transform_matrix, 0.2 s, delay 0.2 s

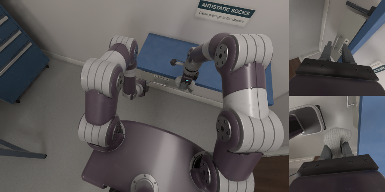R 462 -45 902, 0 0 -100, 100 0 0, 31. L 460 164 778, 72 -20 -67, 70 16 70, 34. Base. Camera 3 22 1565, 43 15 -89, 33 -94 0
right matrix: 0.002 1.000 -0.005 0.462 1.000 -0.002 -0.002 -0.045 -0.002 -0.005 -1.000 0.902; gripper: 0.031
left matrix: 0.034 0.698 0.716 0.460 0.965 0.163 -0.204 0.164 -0.259 0.698 -0.668 0.778; gripper: 0.034
base: 0.000 0.000 0.000

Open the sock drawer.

right matrix: 0.002 1.000 -0.006 0.462 1.000 -0.002 -0.002 -0.045 -0.002 -0.006 -1.000 0.902; gripper: 0.029
left matrix: 0.233 0.709 0.666 0.508 0.941 0.009 -0.338 0.109 -0.246 0.705 -0.665 0.737
